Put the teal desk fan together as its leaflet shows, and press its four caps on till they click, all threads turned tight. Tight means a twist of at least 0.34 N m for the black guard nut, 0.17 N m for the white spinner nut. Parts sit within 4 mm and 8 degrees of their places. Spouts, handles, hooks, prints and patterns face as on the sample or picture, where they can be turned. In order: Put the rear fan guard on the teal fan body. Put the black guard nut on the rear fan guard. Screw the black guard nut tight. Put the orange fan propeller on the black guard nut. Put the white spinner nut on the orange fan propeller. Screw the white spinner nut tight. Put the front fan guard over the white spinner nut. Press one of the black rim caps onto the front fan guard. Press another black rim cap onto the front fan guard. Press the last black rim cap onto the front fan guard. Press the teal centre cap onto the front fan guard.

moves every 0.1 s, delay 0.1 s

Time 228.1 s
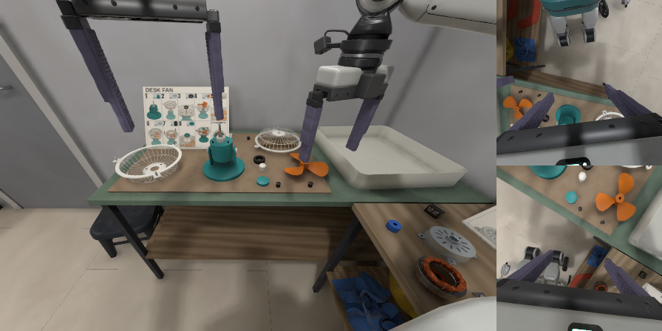C535 R545549329500600500593500536128e605498288 L469524313500600500407500464128e437479249 E479536

hold
R500498500 L500498500
R500494500e500494500 L500494500e500494500
R500487500e500486500 L500487500e500486500
R500481500e500481500 L500481500e500480500
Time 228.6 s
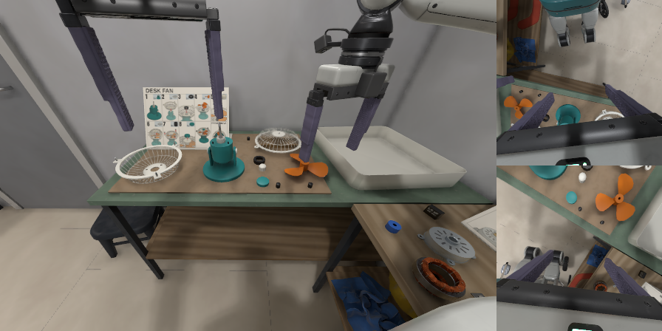C535 R545548329500600500593500536128e605499287 L469523313500600500407500464128e437480249 E479536

R500477500e499478500 L500477500e501479500
R500474500e499477500 L500474500e502480501
R500477500e499479500 L500476500e501480501
R500480500e500480500 L500480500e500480500
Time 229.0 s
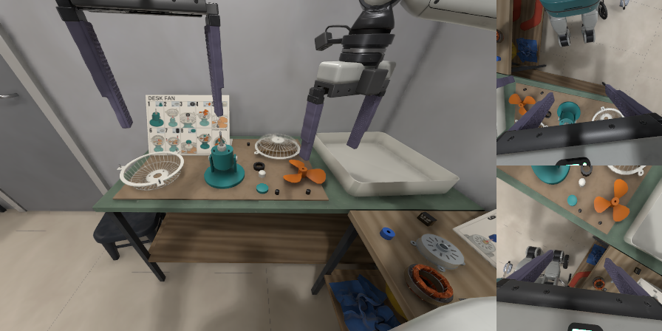C535 R545547329500600500593500536128e605499287 L469522313500600500407500464128e438480249 E479536

R500481500e500480500 L500481500e500480500
R500479500e500480500 L500480500e500480500
R500479500e500480500 L500479500e500480500
R500480500e500480500 L500479500e500480500
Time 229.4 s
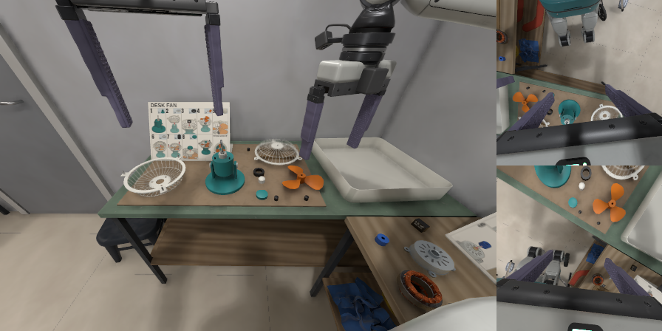C535 R545547329500600500593500536128e605498287 L469522313500600500407500464128e438479249 E479536

R500481500e500480500 L500480500e500480500
R500481500e500480500 L500482500e500480500
R500481500e500480500 L500481500e500480500
R500481500e500481500 L500481500e499480500
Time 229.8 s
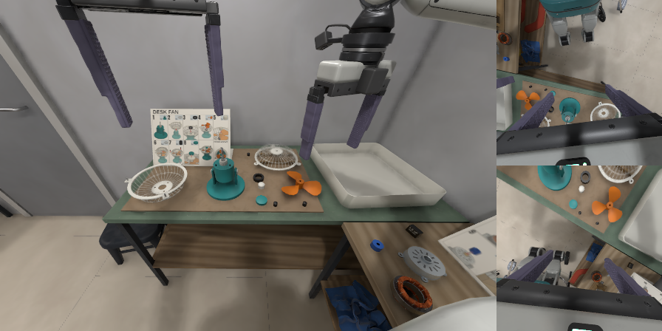C535 R545547329500600500593500536128e605498287 L469522313500600500407500464128e438479249 E479536

R500481500e500481500 L500481500e499480500
R500482500e501481500 L500482500e499480500
R500486500e502482500 L500486500e497479499
R500492500e501488500 L500492500e497486499
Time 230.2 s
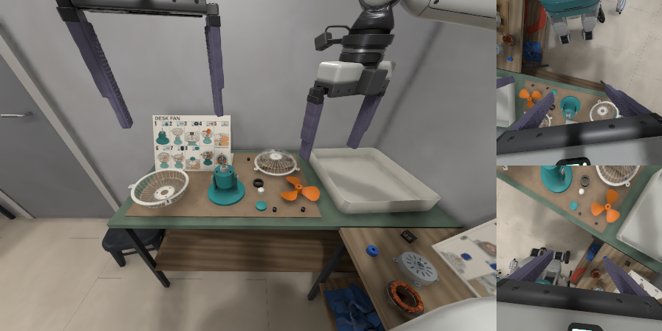C535 R545548329500600500593500536128e605499287 L469523313500600500407500464128e438480249 E479536

Le499495500
hold
hold
hold
hold
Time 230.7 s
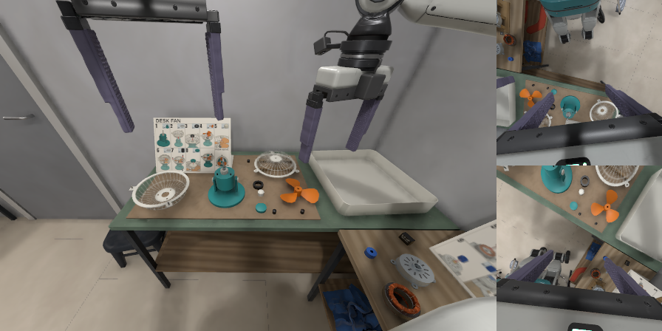C535 R545549329500600500593500536128e605498287 L469524313500600500407500464128e437479249 E479536

B505500501
B516500502
B528500504
B539500505
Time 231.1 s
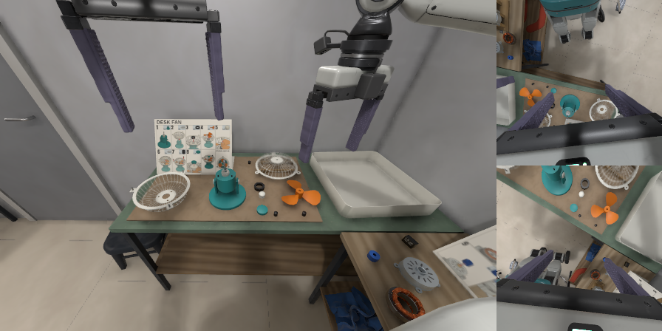C535 R545549329500600500593500536128e606498287 L469523313500600500407500464128e437479248 E479536

B549500507
B556501508
B561501508
B564500508
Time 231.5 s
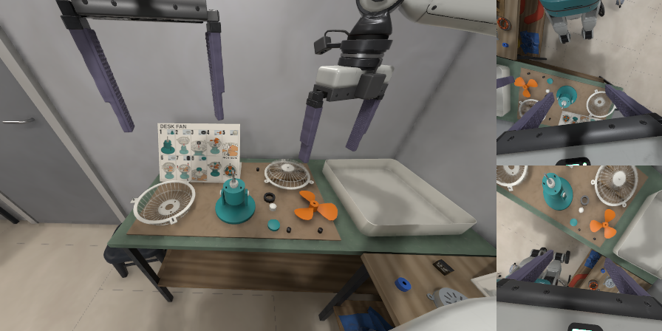C535 R545549329500600500593500536128e607498284 L469524313500600500407500464128e438479246 E479536

B565500509
B563501509
B558501508
B552500507
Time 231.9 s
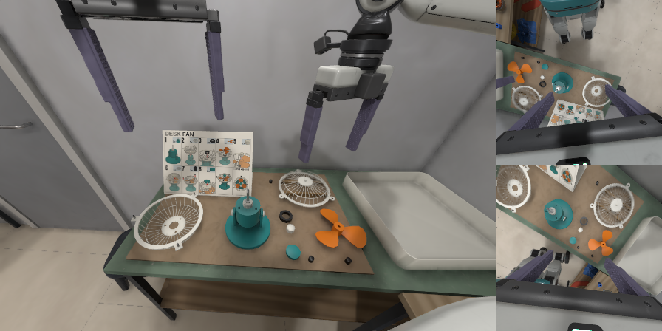C535 R545549329500600500593500536128e607498284 L469524313500600500407500464128e438479246 E479536

B544500506
B534500505
B523500503
B511500502
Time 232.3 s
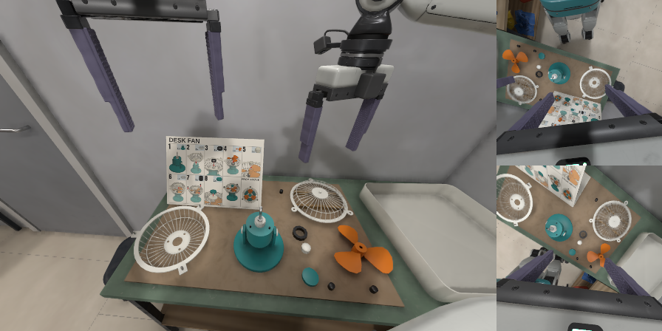C535 R545549329500600500593500536128e606498286 L469524313500600499407500464128e438479247 E479536

hold
hold
hold
hold
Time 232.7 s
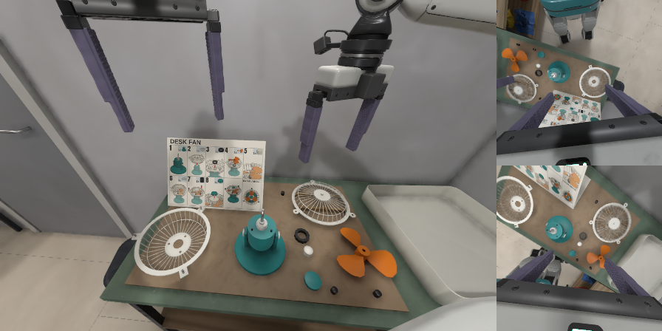C535 R545549329500600500593500536128e605498288 L469524313500600500407500464128e437479249 E479536

hold
hold
hold
E500511
E500533
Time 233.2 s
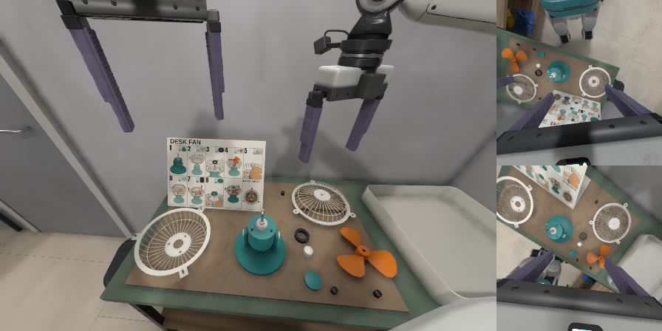C535 R545549329500600500593500536128e605498287 L469524313500600500407500464128e437479249 E479536

E500555
E500561
E500546
hold
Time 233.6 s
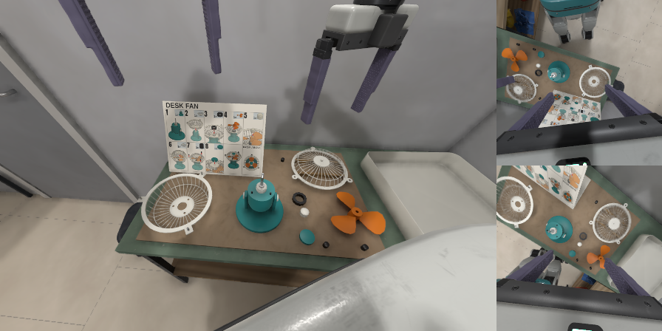C547 R545544332500600500593500536128e605493290 L469519315500600500407500464128e437474252 E479548

hold
hold
hold
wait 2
R502500500500495500500e503506502 L499507499500502500500
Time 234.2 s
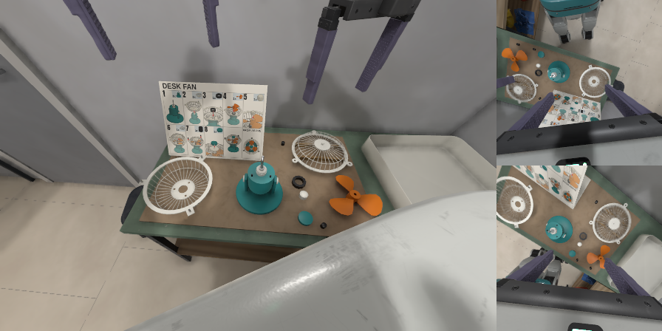C551 R545543333500600500593500536128e605492291 L469517316500600500407500464128e437473252 E479551

R506500500500489500460e505512504 L498515498500505500500
R512501500500480500460 L495526497500510500500
R517500500500471500460 L493536496500514500460
R521500500500463500460 L492544495500517500460e474504498
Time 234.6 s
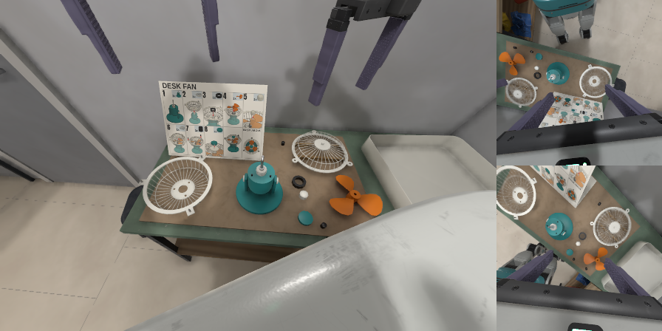C551 R548542333500600500586500551124e607496292 L468524316500600500404500472128e432473252 E479551

R523502500500458500465 L491548494500519500460e475507500
R524509500500456499500 L490550494500520500500e475511502
R524517500500455499500 L490550494500521500460e476514504
R524529500500455499500 L490550494500521500460e478515505
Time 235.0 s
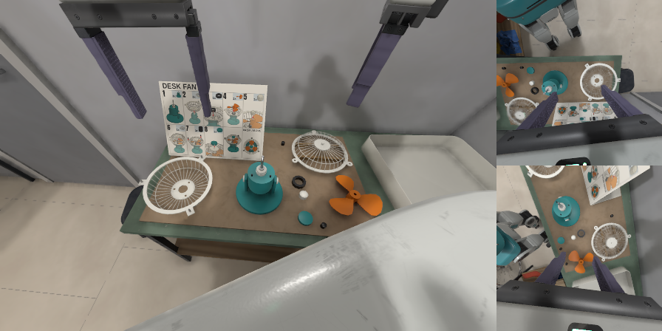C551 R557544333500600500541500591067e613503290 L464544313500600500400500499098e421476252 E479551

R525539500500456500500 L491550493500520500469e481516506
R525546500500456500500 L491550493500520500500e482518507
R524549500500456500500 L490549494500520500500e484519508
R521545500500460499500 L490550494500520500500e486520508
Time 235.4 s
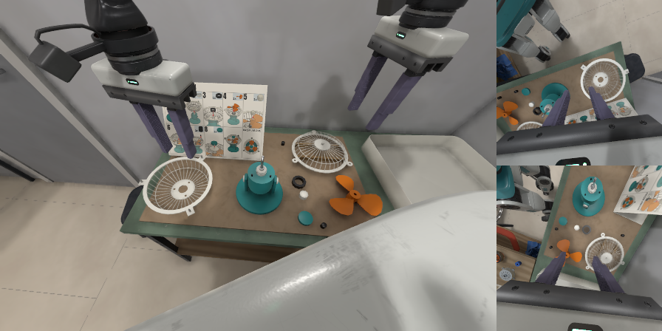C551 R568560333500600500476500597067e621517286 L460567310500600500405500531048e412483254 E479551

R518538500500465499500 L490550494500520500500e487522509
R513527499500475500500 L490550493500520500500e488523509
R508516500501485500500 L490549494500520500500e490523509
R504507500500493500500 L490550494500520500500e491525509
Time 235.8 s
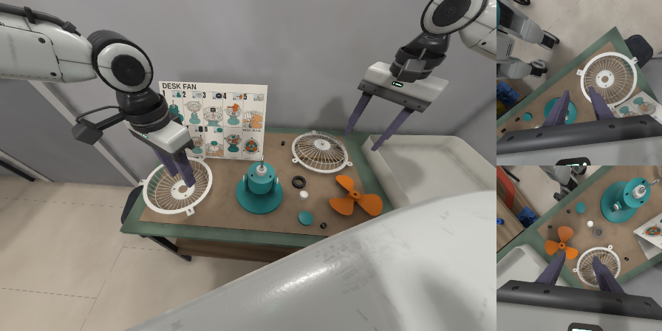C551 R576577333500600500431500573067e626528280 L456589307500600500419500558048e406493258 E479551

R501502500500498500500 L491549494500520500500e492525509
L492545494500518500500e494523508
L492538495501516500500
L494527496501511500500
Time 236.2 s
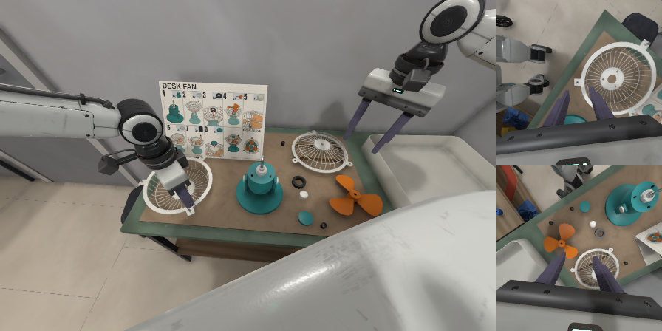C551 R577579333500600500427500568067e627529279 L452610305500600499439501579048e403504262 E479551

L497516498500506500500e495513502
L499507499500503500500e497508501
Le499503500
hold
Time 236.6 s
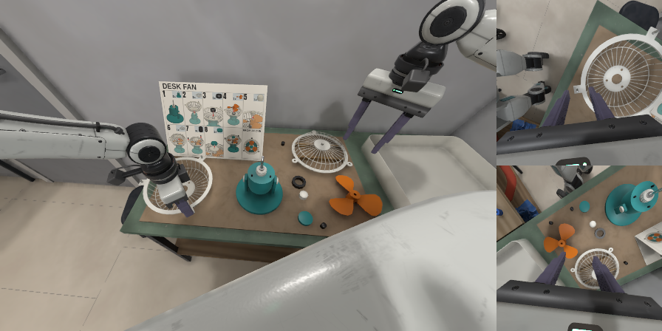C551 R577579333500600500427500568067e627529279 L450618303500600500449500586048e401510263 E479551

hold
L500503501
L500509501
L500516501e499515504
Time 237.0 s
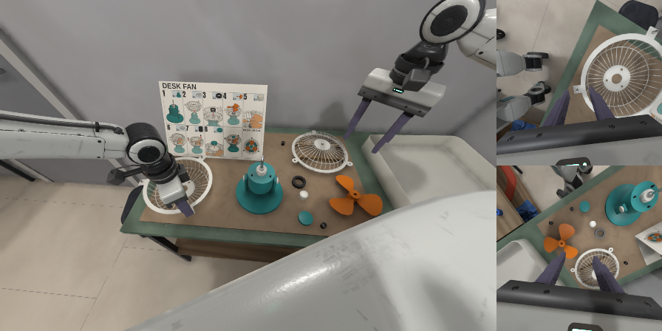C551 R577578333500600500427500568067e627529279 L450618304500600500449500586048e401510264 E479551

L500520501e497521504
L500517500e498517503
L500512500e501510503
Le500504501
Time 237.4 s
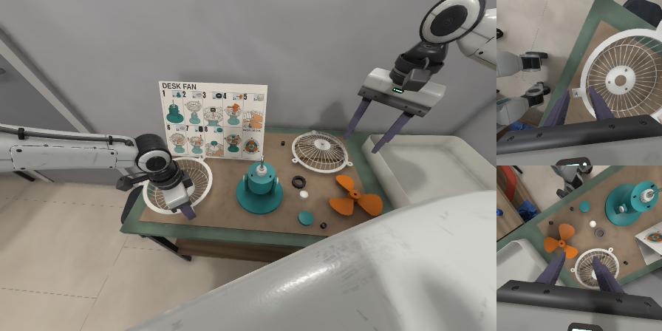C551 R577578333500600500427500568067e627529279 L450626304500600500449500586048e401517265 E479551

hold
L500500500
L500500500500500501460
L500500500500500501460
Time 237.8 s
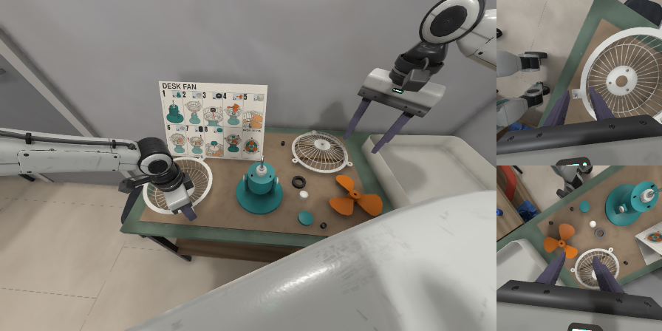C551 R577579333500600500427500568067e627529279 L450627304500600500449500586048e401518265 E479551

L500500500500500500460
hold
L500500500500500500460
L500500500500500500490
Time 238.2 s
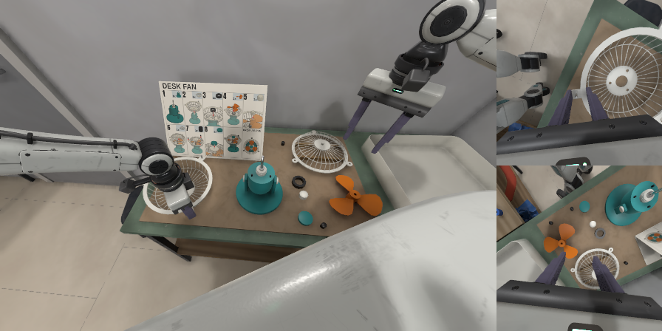C551 R577579333500600500427500568067e627529279 L450627304500600500449500586034e401518266 E479551

L500500500500499500490
L500500500500499500490
L500500500500500500500
hold
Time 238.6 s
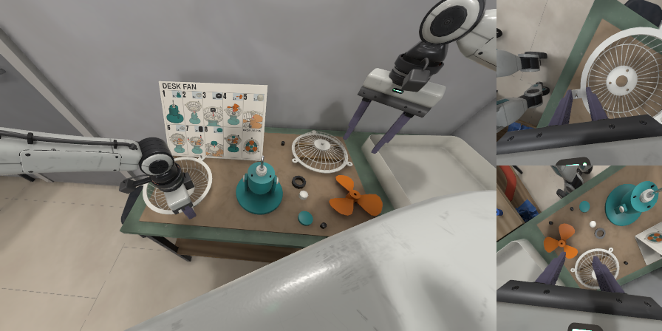C551 R577579333500600500427500568067e627529279 L450627304500600500449500586034e401518266 E479551

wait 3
L500495500
L500489500
L499480501
L500474500
